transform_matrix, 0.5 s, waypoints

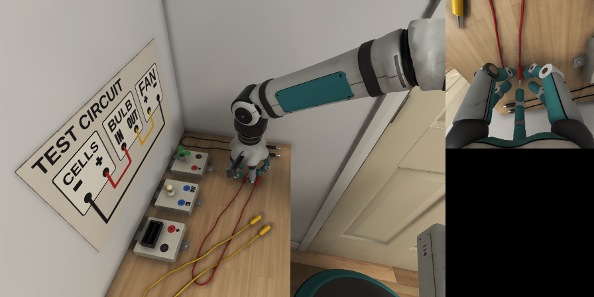R 607 -93 902, 0 -9 -100, 56 -82 8, 34, tips 0 -25 147, 23 -8 146, 15 21 147, -14 20 146, -23 -8 146. Camera 464 326 1452, 33 -61 -72, -88 -47 -1
matrix: 0.828 0.561 0.003 0.607 0.559 -0.825 -0.089 -0.093 -0.047 0.075 -0.996 0.902; gripper: 0.034; thumb: 0.000 -0.025 0.147; index: 0.023 -0.008 0.146; middle: 0.015 0.021 0.147; ring: -0.014 0.020 0.146; little: -0.023 -0.008 0.146

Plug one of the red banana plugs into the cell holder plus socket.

matrix: 0.828 0.561 0.003 0.608 0.559 -0.824 -0.089 -0.091 -0.047 0.075 -0.996 0.878; middle: 0.015 0.021 0.146; ring: -0.015 0.021 0.146
